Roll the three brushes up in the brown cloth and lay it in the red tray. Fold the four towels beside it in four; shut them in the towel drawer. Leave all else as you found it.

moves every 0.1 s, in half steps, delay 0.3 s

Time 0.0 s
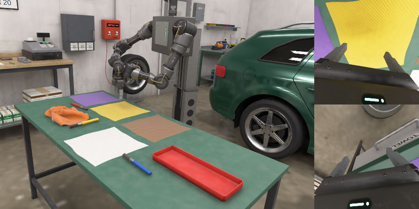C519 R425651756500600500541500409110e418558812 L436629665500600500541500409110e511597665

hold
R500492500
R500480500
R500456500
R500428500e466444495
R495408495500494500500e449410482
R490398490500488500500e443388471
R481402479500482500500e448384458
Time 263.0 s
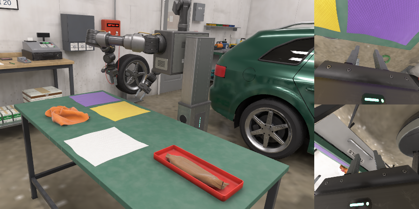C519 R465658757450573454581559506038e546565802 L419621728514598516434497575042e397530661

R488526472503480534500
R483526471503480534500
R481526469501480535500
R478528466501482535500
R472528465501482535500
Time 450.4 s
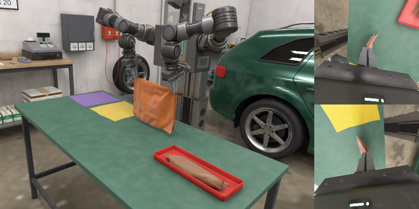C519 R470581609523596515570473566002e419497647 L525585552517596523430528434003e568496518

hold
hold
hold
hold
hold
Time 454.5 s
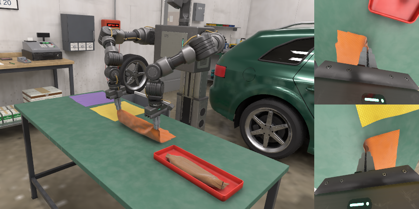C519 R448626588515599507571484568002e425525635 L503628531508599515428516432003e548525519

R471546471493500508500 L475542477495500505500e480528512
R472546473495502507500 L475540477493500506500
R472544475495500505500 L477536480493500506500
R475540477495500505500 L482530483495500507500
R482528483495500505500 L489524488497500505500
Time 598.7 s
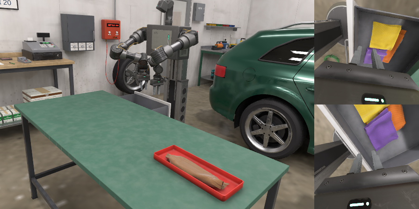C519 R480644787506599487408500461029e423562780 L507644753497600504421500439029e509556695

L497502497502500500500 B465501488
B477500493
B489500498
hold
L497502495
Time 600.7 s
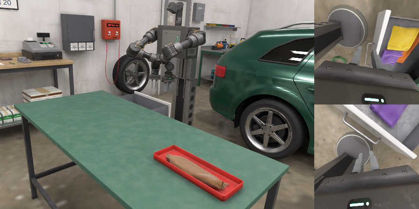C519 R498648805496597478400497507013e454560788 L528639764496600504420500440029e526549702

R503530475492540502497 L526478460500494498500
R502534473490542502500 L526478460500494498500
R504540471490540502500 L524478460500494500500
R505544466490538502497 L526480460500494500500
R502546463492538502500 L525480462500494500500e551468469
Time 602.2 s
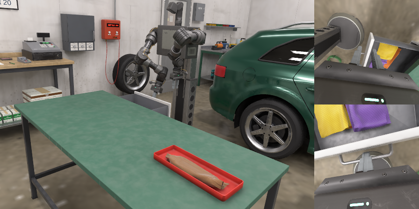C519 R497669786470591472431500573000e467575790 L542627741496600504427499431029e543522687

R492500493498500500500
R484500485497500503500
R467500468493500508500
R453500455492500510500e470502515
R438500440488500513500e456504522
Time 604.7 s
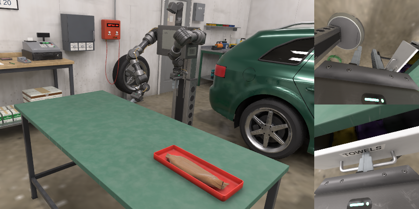C519 R446670737443561445431500572000e448574800 L542627742496600504427500431029e543522687

R465494471e503506503
R472494475e503506503
R475494479e502506502
R477494480
R480494484
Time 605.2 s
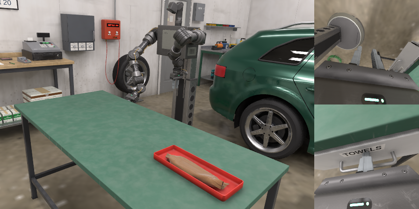C519 R438670729442559444431500572000e448576802 L542627742496600504427500431029e543522687

hold
hold
hold
R492494493 L498500498500500500506
R498494500498502500507 L498500500500500500513
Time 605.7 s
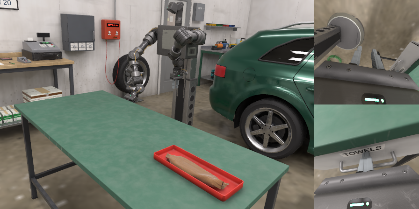C519 R436670727442559444431500572000e448577802 L542627742496600504427500431029e543522687

R511492514500502500500 L500500500
R527492531503500497514 L500500500500500498506
R547492549509500492500
R554488560513500485513 L500500500500500500506
R556482568518500480500
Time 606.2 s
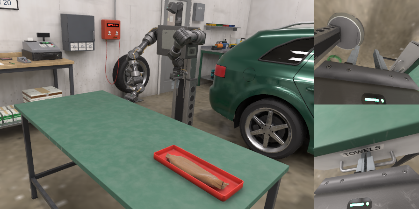C519 R438669730442559445431500573014e446576803 L542628741496600504427500431048e543522687

R550476571522500479514 L500500500500500500507
R546472572524500476500
R542468573524500476513 L500498502500500500506
R538464574523500475500
R536462574523500475509e503544553 L500500500500500500507
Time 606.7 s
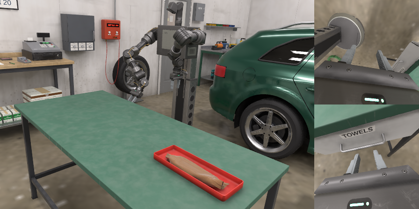C519 R449665744450573453431500573041e438576811 L542628741497600504427500431061e543522687

R534462572525500474500e507528525
R536460570527500472510e486464474 L500500500500500500506
R530458573529500471500e463412451
R525456577529502473506e453394453
R521462571528502478500e462418474
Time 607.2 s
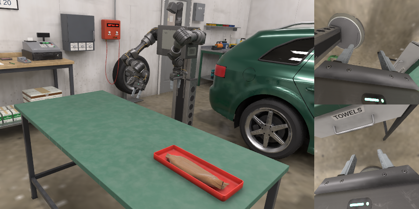C519 R460655763471591470431502572072e434582824 L542627742497600504427500431080e543522687

R519466557524502480500e472438486
R513476540517500486500e480456492
R508484527512500489500e485466495
Re491482498
hold
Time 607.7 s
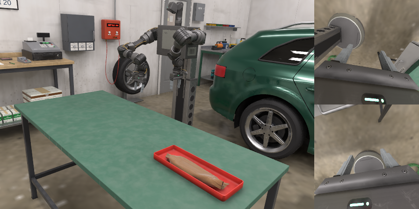C519 R464646776486598487431500573078e426566818 L542627742496600504427500431080e543522687

hold
L500500500
hold
hold
hold
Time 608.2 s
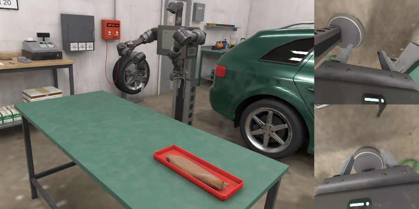C519 R465645779490599490431500573078e424561817 L542627742496600504427500431080e543522687

hold
hold
hold
hold
hold
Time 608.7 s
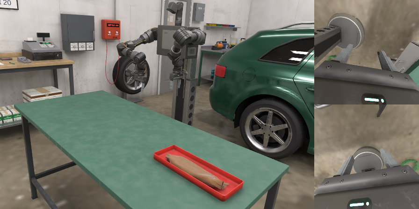C519 R465645779490599490431500572078e424561817 L542627741496600504427500431080e543522687

done
